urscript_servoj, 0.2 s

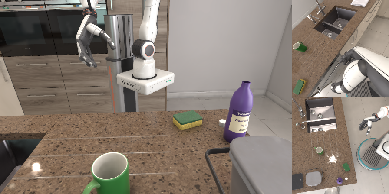R joints 98 -22 125 8 75 4, 173 -376 1132, 72 20 -67, -30 -77 -56, 94, tips 21 11 177, 30 125 178, 6 127 178, -18 128 173, -39 130 154. Torso joints 495. Camera 879 -822 1310, -63 64 -44, 72 69 -2
servoj([1.7131, -0.3803, 2.1851, 0.1372, 1.3088, 0.0692])
rq_move(79)
set_thumb([0.021, 0.011, 0.177])
set_index([0.030, 0.125, 0.178])
set_middle([0.006, 0.127, 0.178])
set_ring([-0.018, 0.128, 0.173])
set_little([-0.039, 0.130, 0.154])
set_torso([0.495])

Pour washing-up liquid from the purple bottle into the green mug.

servoj([1.5094, -0.3435, 2.1579, -0.0478, 1.2948, 0.3440])
rq_move(68)
set_thumb([0.021, 0.005, 0.177])
set_index([0.030, 0.127, 0.178])
set_middle([0.006, 0.126, 0.178])
